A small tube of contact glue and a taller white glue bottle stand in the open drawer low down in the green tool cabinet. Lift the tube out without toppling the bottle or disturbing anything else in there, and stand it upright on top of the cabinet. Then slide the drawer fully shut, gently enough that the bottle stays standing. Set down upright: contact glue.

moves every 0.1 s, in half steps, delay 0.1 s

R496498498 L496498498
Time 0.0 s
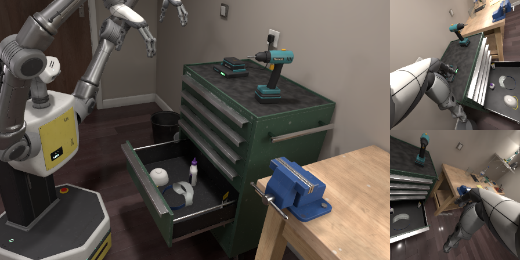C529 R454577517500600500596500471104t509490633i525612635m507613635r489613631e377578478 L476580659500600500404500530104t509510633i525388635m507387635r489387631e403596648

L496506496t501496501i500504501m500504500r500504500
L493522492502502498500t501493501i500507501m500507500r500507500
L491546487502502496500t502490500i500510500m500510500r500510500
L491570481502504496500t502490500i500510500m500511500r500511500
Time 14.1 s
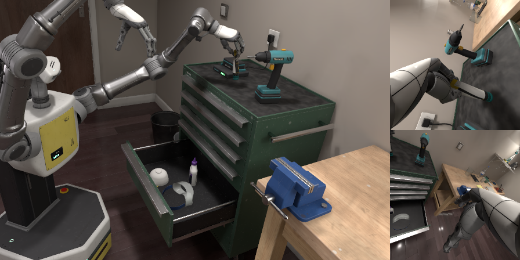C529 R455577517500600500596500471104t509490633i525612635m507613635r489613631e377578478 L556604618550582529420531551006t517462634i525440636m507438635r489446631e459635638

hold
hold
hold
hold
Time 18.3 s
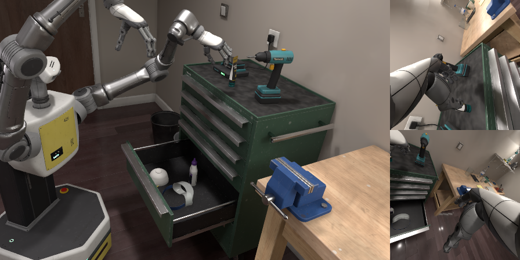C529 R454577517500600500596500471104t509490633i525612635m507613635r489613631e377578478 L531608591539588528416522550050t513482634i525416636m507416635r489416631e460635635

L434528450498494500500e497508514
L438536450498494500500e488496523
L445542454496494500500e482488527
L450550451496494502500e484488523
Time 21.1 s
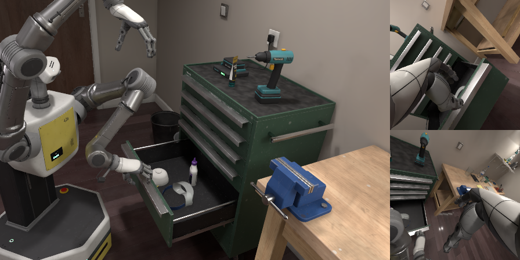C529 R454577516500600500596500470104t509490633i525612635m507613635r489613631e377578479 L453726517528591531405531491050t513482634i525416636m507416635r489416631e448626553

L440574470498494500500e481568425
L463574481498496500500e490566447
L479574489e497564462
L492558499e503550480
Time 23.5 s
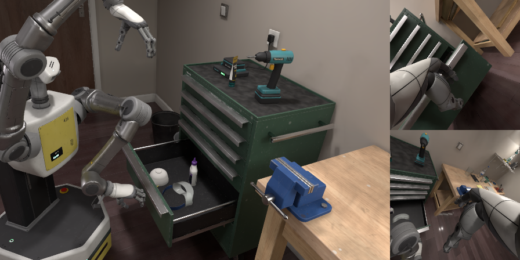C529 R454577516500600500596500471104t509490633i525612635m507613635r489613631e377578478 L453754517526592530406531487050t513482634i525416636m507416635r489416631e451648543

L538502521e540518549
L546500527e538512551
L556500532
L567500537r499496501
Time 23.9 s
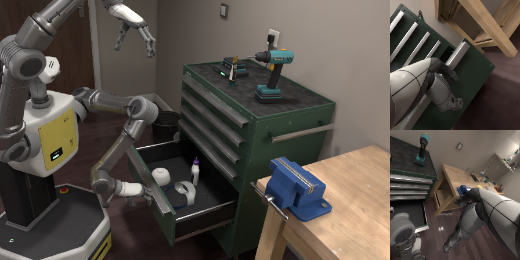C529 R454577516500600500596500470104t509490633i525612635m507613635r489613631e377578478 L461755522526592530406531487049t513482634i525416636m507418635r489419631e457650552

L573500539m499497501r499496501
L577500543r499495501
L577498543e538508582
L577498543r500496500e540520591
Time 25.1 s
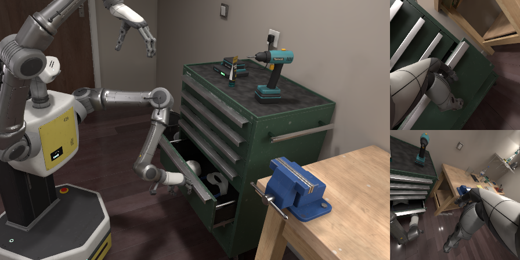C529 R454577516500600500596500471104t509490633i525612635m507613635r489613631e377578478 L507755546526592530406531487050t513482634i525416636m506416636r488416631e472658595

L575496541m501499500
L569496535
L560496532
L550496525r500496500
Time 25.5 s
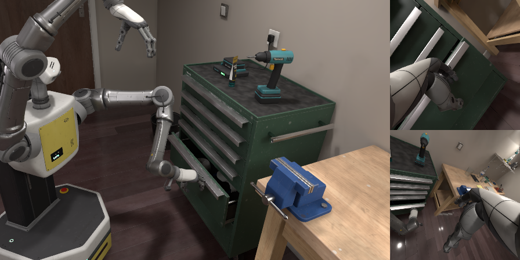C529 R454577516500600500596500471104t509490633i525612635m507613635r489613631e378579479 L521755553526592530406531486050t513482634i525416636m507415635r488416631e472658602

L540496521m500501500e502514522
L531496516r501497500e502518524
L527498514m499501500e501520520
L521498511r500497500e501516512
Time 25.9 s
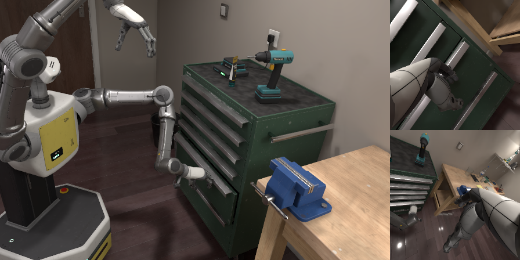C529 R454577516500600500596500470104t509490633i525612635m507613635r489613631e377578478 L529755558526592530406531486050t513482634i525416636m507416635r489415631e472661607

L517498511
L515496507r499501500
L512496505r500503500
L508498503
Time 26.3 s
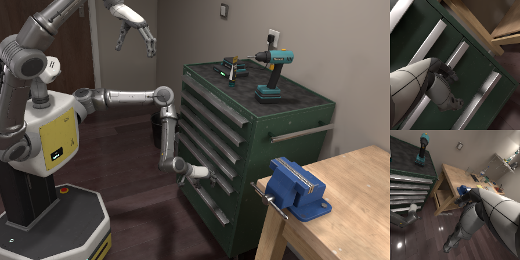C529 R454577517500600500596500471104t509490633i525612635m507613635r489613631e377578478 L533755559526592529406531487050t513482634i525416636m506416635r489416631e472661609

hold
hold
Lm500496500r499495501
L498500502
L488500495r499494501
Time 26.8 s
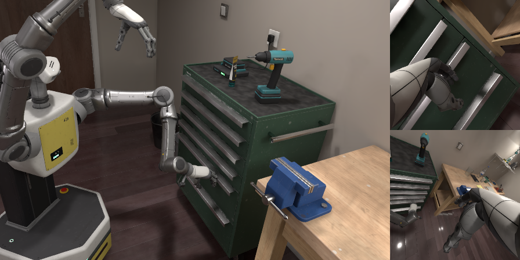C529 R454577516500600500596500470104t509490633i525612635m507613635r489613631e377578478 L533755560527592530406531487049t513482634i525416636m506419635r489419631e472662608

L473500488t500501501i500499500m501494501r499493500
L448496474t499505500i500495499m501493500r500492499
L429490463t499508500i500492500m500492500r500493499e500490478
L413482454t498510500i500490500m500491500r501492500e500484468
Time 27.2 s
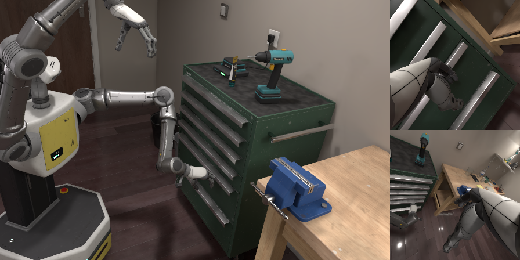C529 R455577517500600500596500471104t509490633i525612635m507613635r489613631e377578479 L526755556526592529406531487057t513485634i525413635m507411635r488410631e472661606

L406474450i500492500e499482462
L413472454m500497500
L427472461r500499500
L446480474
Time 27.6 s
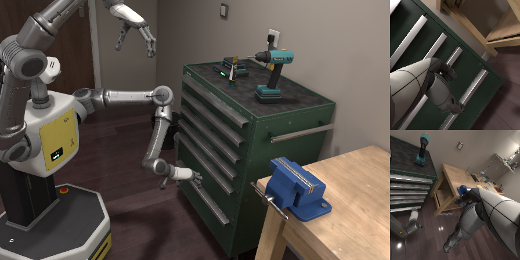C529 R454577516500600500596500471104t509490633i525612635m507613635r489613631e377578479 L509750547526592529406531487074t511494634i525404635m507404635r489403632e472658600

L465484480
L481492491
hold
hold
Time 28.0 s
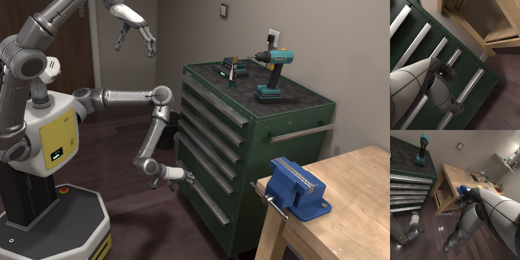C529 R454577516500600500596500471104t509490633i525612635m507613635r489613631e377578479 L503747544526592529406531487074t511494634i525404635m507404635r489403631e472657598

hold
hold
hold
L498498498
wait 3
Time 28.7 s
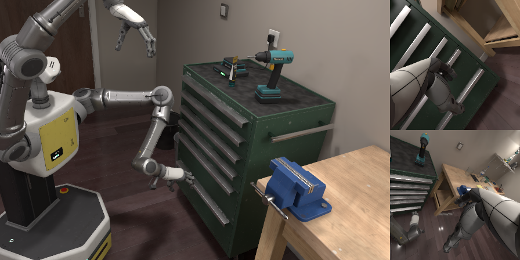C529 R454577516500600500596500471104t509490633i525612635m507613635r489613631e377578479 L503747544526592529406531487074t511494634i525404635m507404635r489403631e472657598

hold
hold
hold
hold
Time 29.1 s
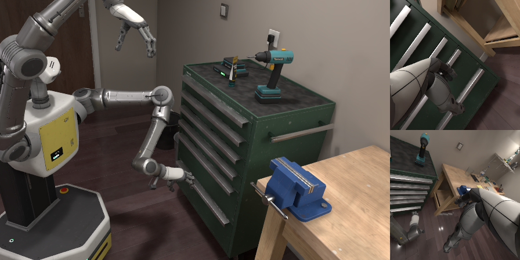C529 R454577516500600500596500471104t509490633i525612635m507613635r489613631e377578479 L503747544526592529406531487074t511494634i525404635m507404635r489403631e472657598

hold
hold
hold
hold
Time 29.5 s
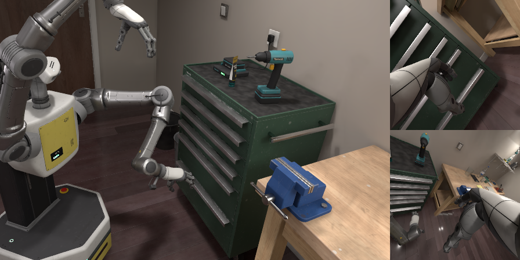C529 R454577516500600500596500471104t509490633i525612635m507613635r489613631e377578479 L503747544526592529406531487074t511494634i525404635m507404635r489403631e472657598

done
